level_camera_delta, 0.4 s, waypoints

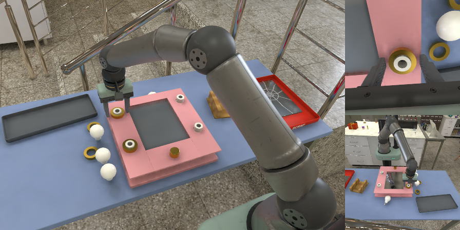R -143 684 681, 0 100 0, -92 0 -39, 60. Base. Camera 1626, 6 71 70, 100 -8 0

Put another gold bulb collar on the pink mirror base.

R499484500501500501500 B500500500
